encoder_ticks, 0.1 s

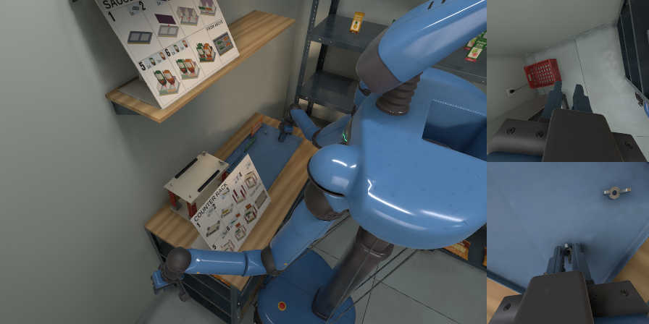R joints 43 29 59 14 -86 -84, 505 -534 846, 18 16 -97, 65 -76 0, 17. L joints 40 11 103 0 -89 -69, 467 542 960, 33 27 -90, -41 -82 -40, 21. Torso joints 750. Base. Camera 53 691 1984, 35 -59 -73, -85 -53 2
2533,2373,2721,2205,1067,1093,17,2506,2174,3222,2050,1034,1267,21,750,0,0,2048

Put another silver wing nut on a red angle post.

2533,2374,2718,2205,1069,1092,0,2505,2174,3222,2049,1034,1267,21,750,0,0,2048
